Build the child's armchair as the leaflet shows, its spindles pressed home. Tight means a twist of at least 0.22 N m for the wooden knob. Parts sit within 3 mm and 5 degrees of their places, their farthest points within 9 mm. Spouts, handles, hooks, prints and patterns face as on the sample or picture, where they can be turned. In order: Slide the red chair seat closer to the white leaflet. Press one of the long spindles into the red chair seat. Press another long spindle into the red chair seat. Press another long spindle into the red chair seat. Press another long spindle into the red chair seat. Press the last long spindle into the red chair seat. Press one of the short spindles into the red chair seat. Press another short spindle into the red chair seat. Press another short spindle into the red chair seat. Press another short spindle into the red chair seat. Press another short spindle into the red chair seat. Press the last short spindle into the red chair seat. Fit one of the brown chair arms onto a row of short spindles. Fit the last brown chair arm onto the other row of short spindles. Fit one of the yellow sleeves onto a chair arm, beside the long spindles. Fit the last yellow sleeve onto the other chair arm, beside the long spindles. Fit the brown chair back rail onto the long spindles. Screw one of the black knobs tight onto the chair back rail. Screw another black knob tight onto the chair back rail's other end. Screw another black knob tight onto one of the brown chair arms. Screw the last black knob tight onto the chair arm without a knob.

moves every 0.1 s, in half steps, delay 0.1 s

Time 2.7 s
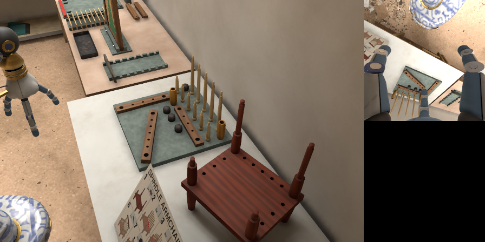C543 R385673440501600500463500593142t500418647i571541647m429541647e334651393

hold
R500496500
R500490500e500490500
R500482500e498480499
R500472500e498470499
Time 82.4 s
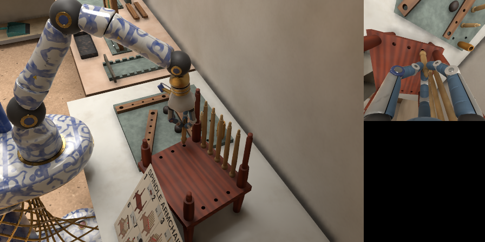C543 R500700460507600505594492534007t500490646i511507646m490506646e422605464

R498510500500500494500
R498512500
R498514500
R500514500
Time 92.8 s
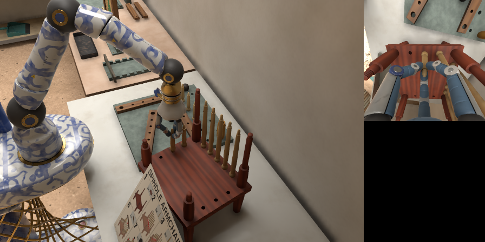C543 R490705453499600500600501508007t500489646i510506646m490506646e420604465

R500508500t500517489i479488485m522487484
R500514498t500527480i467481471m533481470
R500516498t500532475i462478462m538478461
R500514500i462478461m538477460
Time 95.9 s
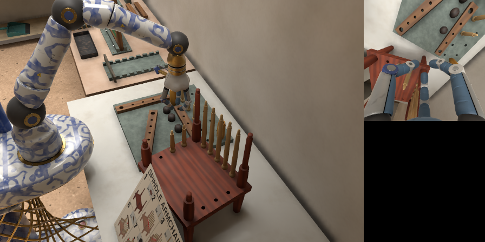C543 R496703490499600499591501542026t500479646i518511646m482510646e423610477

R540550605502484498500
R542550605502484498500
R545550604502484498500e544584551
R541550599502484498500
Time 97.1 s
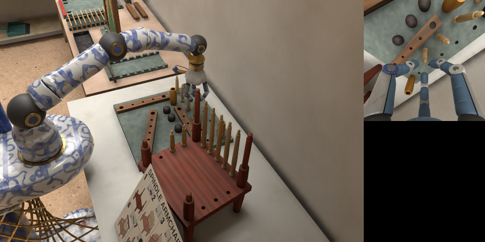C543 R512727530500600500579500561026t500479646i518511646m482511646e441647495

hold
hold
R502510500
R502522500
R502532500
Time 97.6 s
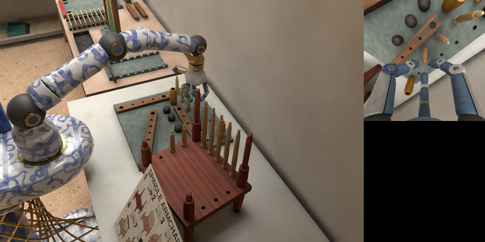C543 R512730530500600500579500561026t500479646i518511646m482511646e441648495

R500536500t500502500i498499500m502499500
R500534500t500504500i496498500m504498500
R500532498t500504500i496498500m504498500
R500520498t500504500i496497500m504498500
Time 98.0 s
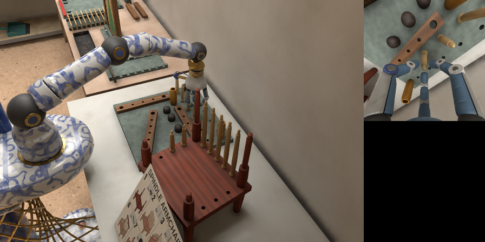C543 R512737530500600500579500561021t500482646i516510646m484509646e443652496

R500506500t500504500i496497500m504498500
Rt500504500i496497500m504498500
Rt500504500i496498500m504497500
Rt500504500i495498500m504497500
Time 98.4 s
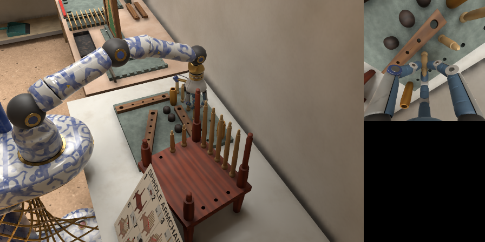C543 R512739530500600500579500561011t500486646i512507647m488507647e443652496

Rt500503498i495497497m504497497
Rt500508495i488493492m511493492
Rt500513492i482490487m518490487
Rt500514492i482490488m518490488
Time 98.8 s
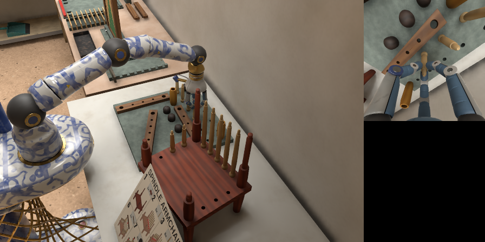C543 R512739530500600500579500561008t500487646i510506646m489506646e443652496

R500492500i483490489
R500482498t500513493
R502466494500504500500
R503450488500508500500
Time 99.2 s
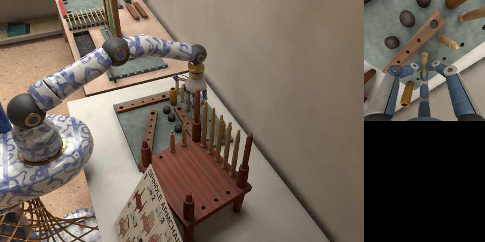C543 R512736530500600500579500561007t500488645i510506646m490506646e442650495

R498440468500514500500
R494436447500520500500
R479440426500520500500
R465444409500518502500
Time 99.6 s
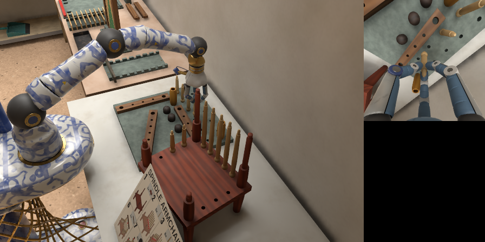C543 R511722519501600501587499549007t500488645i510506646m490506646e438635491

R453448400498516502500e450408466
R447452398498516502500e446414466
R445454400498514502500
R445454400498514502500
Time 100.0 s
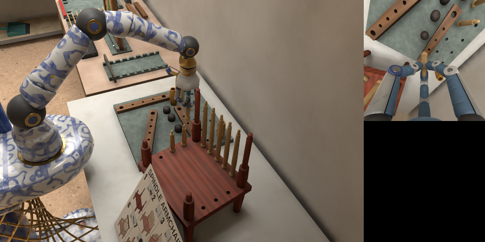C543 R501712499500600501592499539007t500488645i510506646m490506646e426615482

R445452398498514502500
R447452398498514502500
R451456396498514502500
R456462392498516502500
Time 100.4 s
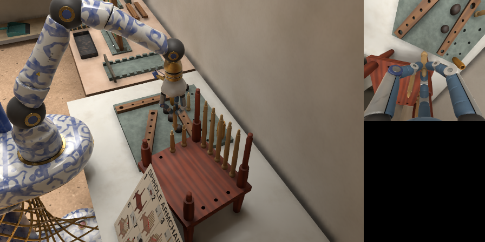C543 R489702477501600501596499529007t500488645i510506646m490506646e415602470

R464468391498520502500
R474474394498522502500i484489489m518491489
R483490410498520502500
R489506433498516500500
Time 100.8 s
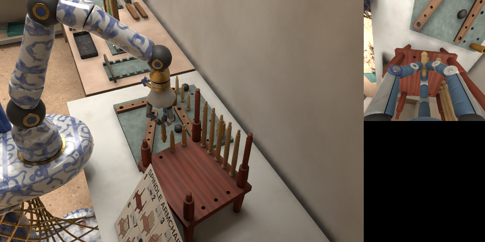C543 R481696454500600500599499514007t500488645i510505646m490506646e409597460

R495516462500510500500
R499518484
R500514496
R500508500498500500500
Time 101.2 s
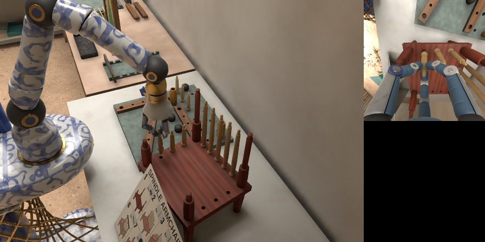C543 R480699446500600501600500508007t500488645i510505646m490506646e410597460

hold
hold
R500500500
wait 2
R500504500
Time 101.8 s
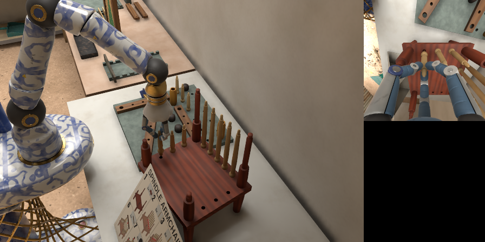C543 R480700446500600500600500508007t500488645i510505646m490506646e410597460

R498510502502500502500
R498512502
R500512500
R500512500
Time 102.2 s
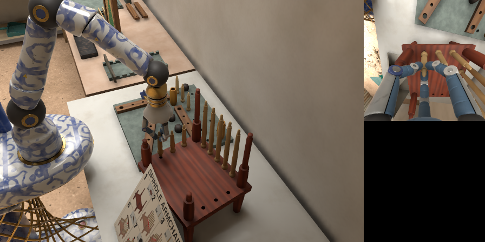C543 R480702447499600501600500508007t500488645i510505646m490506646e412598460

R500512500
R500510500
hold
hold
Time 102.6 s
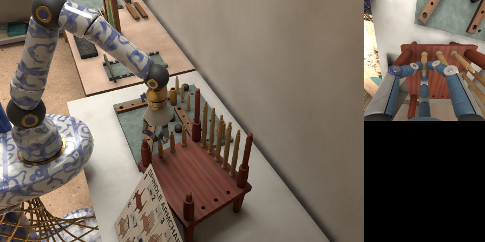C543 R480704447499600501600500508007t500488645i510505646m490506646e413599461

hold
R500510500t500522486i473484478m527485479
R500518500t500532476i463478462m537479463
R500518500i462478461m538479462
R500516500
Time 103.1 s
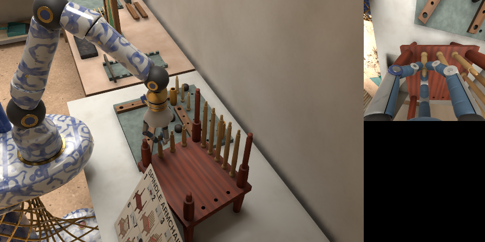C543 R480707447499600501600501508006t500489645i510505645m491506645e414599461

R498516500
R500518500i463478461
R500520500
hold
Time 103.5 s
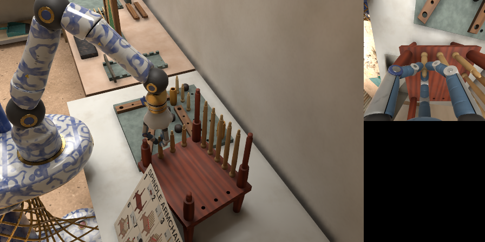C543 R479708446500600501600500508005t500489644i510505645m491506645e415599461

hold
R500512500
R500506500
R500500500
R500496500
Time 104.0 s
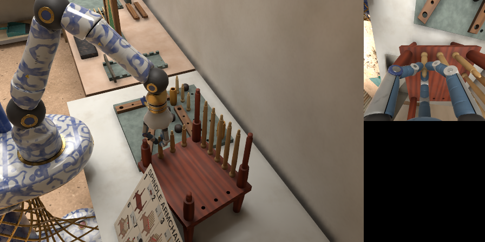C543 R479708446500600501600500508006t500489644i510505645m491506645e414599461

R500496500
Ri462479461m537478462
R500496500
hold
Rt500524484i469482473m531482473
Rt500509495i488493493m512493493
Rt500499500i500501500m500500501
R500492500t500499500i501501500m499501500
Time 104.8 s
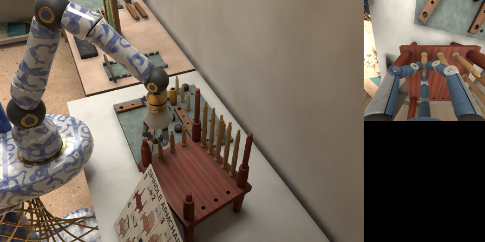C543 R480707446500600501600500508008t500487645i511506646m490506646e414599461

R500484500t500499499m499501499
R502468504t500499499i501500499m499501499
R507456513500496500500
R514452531500492500500t500495501i506503500m495503500
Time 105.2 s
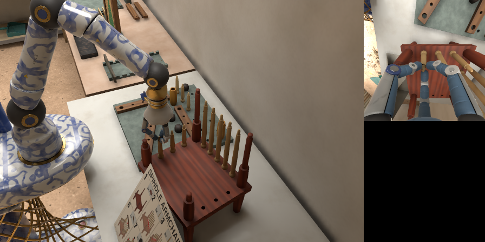C543 R480701448500600501600500510012t500486644i512506645m488508645e411598460

R524456552500488498500t500495502i506504501m494503501
R528474576500480496500t500495502e500508526
R529496594500474496500t500497501i503502501
R528514606500472496500
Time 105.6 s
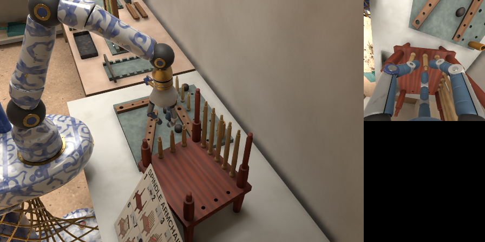C543 R486695464502600500597498524024t500480646i518510646m483510646e411599465

R526528610502470496500t500499500
R524534610502468494500t500499500m499500500
R522536610502468494500
R522536608502470494500
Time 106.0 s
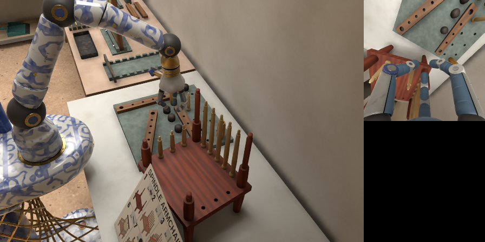C543 R493702491505600502587495548026t500479646i518510647m482510646e417605474

R524536608502470494500
R522536610502468494500
R522536610502468494500
R524536608503466492500
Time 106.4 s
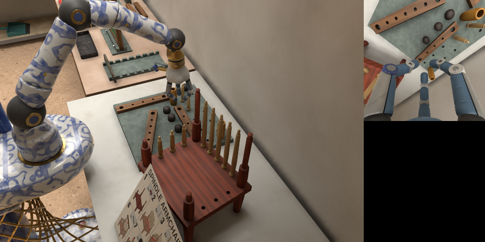C543 R497709513507600504575492566026t500479646i518510647m482510646e423614485

R524536608503464492500
R524536608503460492500
R524538604503456492500
R520540584503462492500
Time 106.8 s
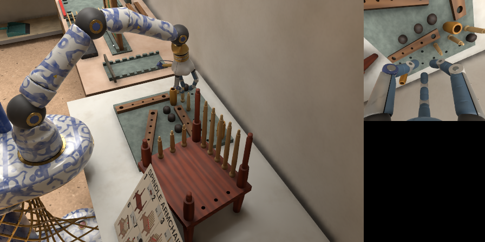C543 R503717537511599507551489585026t500479646i518510647m482510646e430628494

R516542561502470494500
R509536537502482496500
R507528515502492498500
R504516504
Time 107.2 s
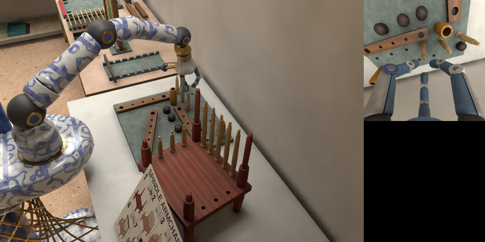C543 R505726546512599509537487592026t500479646i518510647m482510646e434637498

R502506500
R500504498
hold
hold
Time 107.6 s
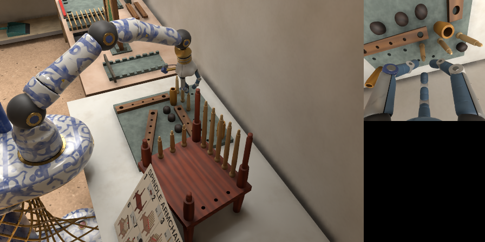C543 R505726546512599510537486592026t500479646i518510647m482510646e434638498

hold
R500508500e495504508
R500516500
R500526500500498500500
R500532498
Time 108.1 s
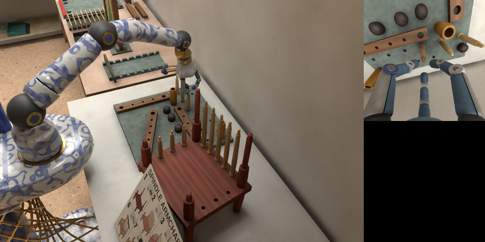C543 R505729546512599510537487592026t500479646i518510647m482510646e434639499

R500534498
R500532498t500503500i498499500m502499500
R500528500t500505500i496498500m504498500
R500522500i496498500
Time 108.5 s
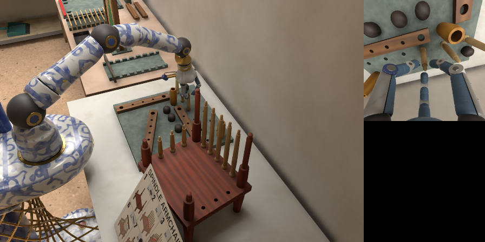C543 R505736546512599510536487592024t500480646i518510647m482510646e435643500

R500512500t500505500i496497500m504498500
R500504500t500505500i496497500m504498500
Rt500505500i495497500m504498500
Rt500505500i495498500m504498500
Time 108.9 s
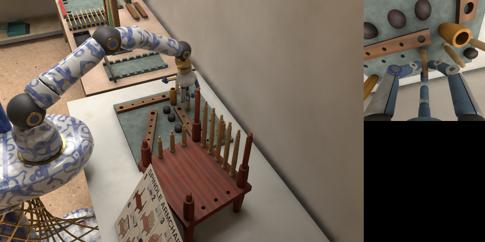C543 R505739546512599510536486592011t500487647i512507647m487507647e436644500

Rt500501499i498499499m501499499
Rt500505497i492495495m508495495
Rt500511494i485491490m515491491
Rt500515492i481489487m519490488
